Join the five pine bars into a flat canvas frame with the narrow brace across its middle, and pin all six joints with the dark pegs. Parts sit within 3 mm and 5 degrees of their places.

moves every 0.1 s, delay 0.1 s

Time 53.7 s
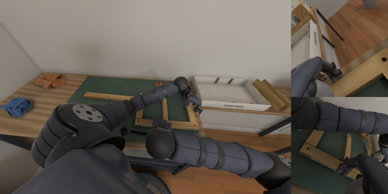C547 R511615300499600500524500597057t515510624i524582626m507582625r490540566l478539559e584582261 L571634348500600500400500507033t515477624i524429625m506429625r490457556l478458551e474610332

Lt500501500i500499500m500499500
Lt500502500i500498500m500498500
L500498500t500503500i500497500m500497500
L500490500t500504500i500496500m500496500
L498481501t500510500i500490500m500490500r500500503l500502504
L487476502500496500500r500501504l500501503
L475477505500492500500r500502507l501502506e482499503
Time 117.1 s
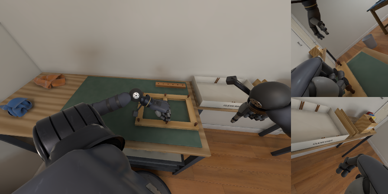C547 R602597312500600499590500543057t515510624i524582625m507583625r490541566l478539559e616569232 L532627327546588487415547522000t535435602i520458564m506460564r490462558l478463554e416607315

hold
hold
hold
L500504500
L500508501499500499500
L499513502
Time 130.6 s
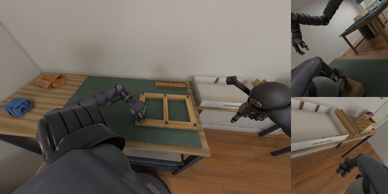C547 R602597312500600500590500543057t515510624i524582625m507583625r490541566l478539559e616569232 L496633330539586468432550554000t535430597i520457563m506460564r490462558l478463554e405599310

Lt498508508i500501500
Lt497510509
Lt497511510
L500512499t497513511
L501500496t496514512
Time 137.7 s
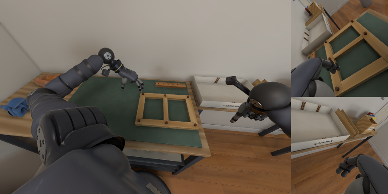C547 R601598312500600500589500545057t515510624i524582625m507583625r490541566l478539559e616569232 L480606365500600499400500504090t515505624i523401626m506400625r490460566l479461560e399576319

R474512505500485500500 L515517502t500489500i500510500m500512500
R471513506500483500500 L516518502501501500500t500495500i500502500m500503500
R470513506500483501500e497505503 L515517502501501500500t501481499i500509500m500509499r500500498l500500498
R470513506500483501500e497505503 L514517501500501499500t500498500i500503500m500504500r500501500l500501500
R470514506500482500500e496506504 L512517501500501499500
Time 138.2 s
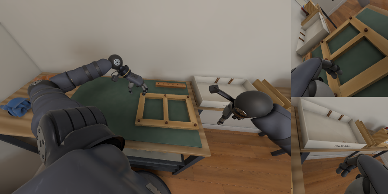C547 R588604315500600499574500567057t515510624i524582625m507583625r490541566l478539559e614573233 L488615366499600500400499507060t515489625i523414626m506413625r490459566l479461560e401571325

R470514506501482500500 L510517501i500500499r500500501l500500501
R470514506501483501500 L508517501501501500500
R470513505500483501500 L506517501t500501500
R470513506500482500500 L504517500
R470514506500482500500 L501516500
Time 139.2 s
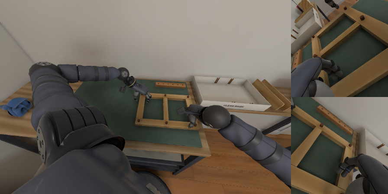C547 R555619322500600500518500598057t515510624i524582625m507583625r490541566l478539559e607581239 L494633367500600500400500509057t515489624i523417625m506417625r490460566l479461560e406557333

R491524502500495500500
R496522500
R500519500
R500516500501499500500
R500509500
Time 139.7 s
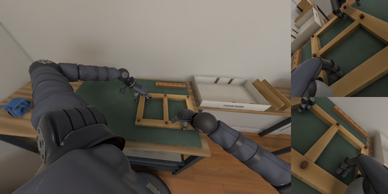C547 R551631323500600499509501600057t515510624i524582625m507583625r490541566l478539559e605586239 L494634367500600500400500509057t515489624i523417625m506417625r490460566l479461560e407556334

R500503499500500500500
hold
hold
Rt500505500i500496500m500496500 L500500500t500496500i500504500m500504500
R500500500t500513500i500488500m500488500 Lt500488500i500512500m500512500
R501500500i500488500 Lm500512500
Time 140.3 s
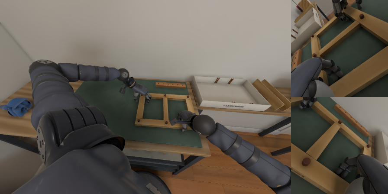C547 R551634322500600500508500600053t515513624i524580625m507581625r490541566l478539559e605587239 L494634367501600500400500509053t515488625i523419625m506420625r490460566l479461560e407556334

R501499500500501501500t500503500i500497500m500497500 L500500500499501501500t500493500i500506501m500503500
Rt501507499i500498500m500498500r500500499 Lt500493499i500503500m500503499r500500499l500500499
R500500500500500500500t502518496i499493499m499493498r500500497l501500498 Lt501483496i499508498m500508497r500500497l501500497
R500500500t503530491i499485496m499486495 Lt502472491i499514496m500514495
Rt502528491i499485496m499486495r500500497l501500497 L500499500t503472490i499514496m500514495r500500497
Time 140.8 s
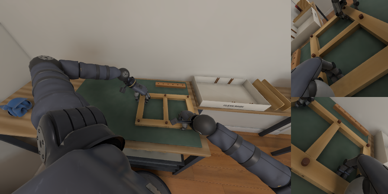C547 R551634322499600500509500600034t515523624i524572625m506572625r490541565l479539559e604587239 L493634367500600499400500510034t515477624i523428625m506428625r490460565l479461559e408553335

Rt503529491i498484496m500485495r500500497 L500499500t503471490i499516496m499516495r500500497l501500497
R501499500t503529490l500500498 Lm499516495r500500497
Rt503528491i498485496r500500497l500500498 Lt502472491m499515495r500500497
Rt502526492i499486497m499487496l500501498 L499499500t502474492i498514497m500514496r500500497l500500498
R501500500t502524493i499487497m499488496r500500497l500501498 Lt502477493i498512497m500512496l500500498
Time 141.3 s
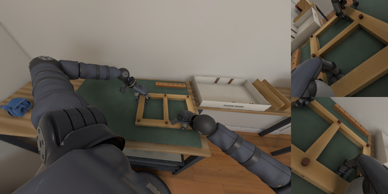C547 R551634323499600500509500600032t515524624i523571625m507571625r490540560l479539555e605587239 L493634367500600499400500510032t515476624i524429625m506429625r490460560l479461555e408553335

Rt502522494i499489497m499490497l500501498 Lt501480495i499510498m500511497r500499497l500499498
Rt501519495i499490498r500501498l500501498 Lt501483496i499509498m499509497
Rt501518496i499491498m500491498l500501498 Lt501484496l500499499
Rt501513497i499493498m500494498 Lt500488498i499506499m500506499
R500499499t500505499i500498499m500498499l500500501 L500499499t500496500i500502500m500502500
Rt500499500i500501500m500501500r500499501 Lt500501500i500499500m501499500r500500501l500501501
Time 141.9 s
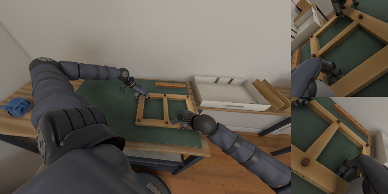C547 R551634323499600500509500600033t515523624i524571625m506571625r490541557l478541551e605587238 L493634367500600499400500510033t516477624i523429625m506429625r491459557l479459552e408554335

Rt500498500i500502500m500502500 Lt500502500i500498500m500498500
R500497500t500497500i500503500m500503500 L500497500t500503500i500497500m500497500
R500490500t500496500i500504500m500504500 L500489500t500503500i500496500m500496500
R500480499t500488500i500511500m500511500r500500503l501498503 L500480500t500511500i500489500m500489500r500500502l500500503
R500470498t500487500i500512500m500512500r500500504l500499504 L498470499t500513500i500488500m500487500r500502503
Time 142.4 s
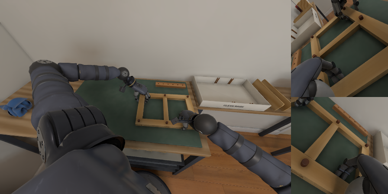C547 R551632323499600500509500600040t515520624i524575625m506575625r491540558l478541553e605587239 L493631367500600500401500510040t516481625i523425626m506426626r491459558l478460553e406558333

R502462495r500499503l500500503e508479503 L494462500r500501506
R507462484r500500502l500500503e513478495 L482462501l500500502
R511465473r500500502 L470466501
R513470466 L462471501r499500502l500500502
R513475465r500500502l500500501 L461476502t499500500r499500502
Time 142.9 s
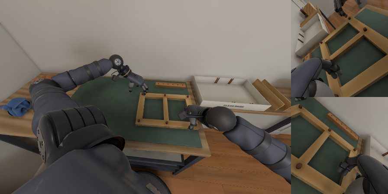C548 R554613316500600500509500600065t515507624i524586625m506587625r491540563l478540558e611577236 L486613367500600500400500510065t516494625i523414626m506413626r491460564l478461557e401572324

R511482472r499500502l500500501 L469482502r500499501l500500502
R508488481 L480488502r500499501
R504495491r500500502 L490495501l501500501
Rl501499501 L497499500
R500500500
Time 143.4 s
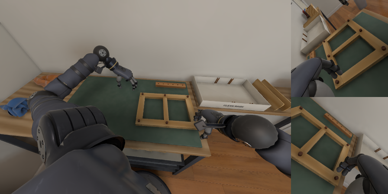C547 R559605303499600500509500600065t515506624i524587625m506587625r490540565l478540559e617573227 L472605368500600500400500510065t515494625i523414626m506413626r490460566l478461559e399580318

hold
hold
hold
hold
hold
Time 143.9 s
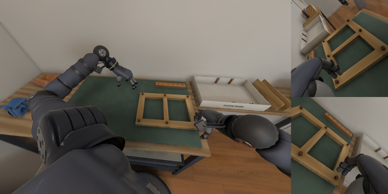C547 R559605303499600500509500600065t515506624i524587625m506587625r490540566l479539560e617573227 L472605368500600499400500510065t515494625i523414626m506413626r490460566l479460559e399579318

hold
hold
hold
hold
hold
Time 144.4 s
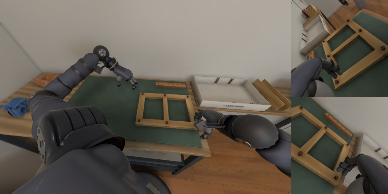C547 R559605303499600500509500600065t515506624i524587625m506587625r490540566l479539560e617573227 L472605368500600499400500510065t515494625i523414626m506413626r490460566l479460559e399579318

done
